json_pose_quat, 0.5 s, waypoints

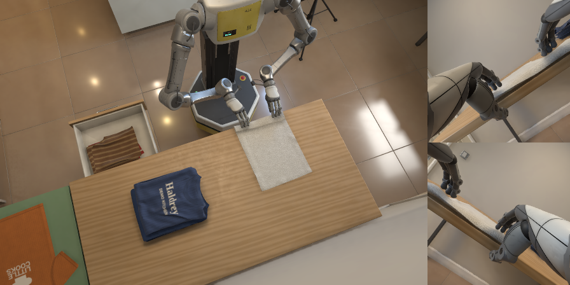R 481 -71 814, 69 9 -72, 71 9 69, 55, tips 13 15 134, 25 86 136, 7 86 135, -11 87 131. L 480 105 815, 69 -8 -72, -72 8 -69, 56, tips 13 -15 134, 24 -87 136, 7 -87 136, -12 -88 131. Base. Camera 1081 -469 2459, -31 11 -94, 33 94 0
{"right": {"position": [0.481, -0.071, 0.814], "rotation": [0.247, 0.614, 0.695, 0.281], "gripper": 0.055, "thumb": [0.013, 0.015, 0.134], "index": [0.025, 0.086, 0.136], "middle": [0.007, 0.086, 0.135], "ring": [-0.011, 0.087, 0.131]}, "left": {"position": [0.480, 0.105, 0.815], "rotation": [0.248, -0.618, 0.692, -0.280], "gripper": 0.056, "thumb": [0.013, -0.015, 0.134], "index": [0.024, -0.087, 0.136], "middle": [0.007, -0.087, 0.136], "ring": [-0.012, -0.088, 0.131]}, "base": [0.000, 0.000, 0.000]}

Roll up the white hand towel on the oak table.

{"right": {"position": [0.486, -0.071, 0.799], "rotation": [0.295, 0.590, 0.677, 0.326], "gripper": 0.037, "thumb": [0.014, 0.029, 0.133], "index": [0.025, 0.076, 0.135], "middle": [0.007, 0.079, 0.135], "ring": [-0.011, 0.077, 0.132]}, "left": {"position": [0.485, 0.105, 0.799], "rotation": [0.299, -0.592, 0.675, -0.323], "gripper": 0.036, "thumb": [0.014, -0.029, 0.133], "index": [0.024, -0.075, 0.135], "middle": [0.007, -0.077, 0.135], "ring": [-0.012, -0.075, 0.131]}}
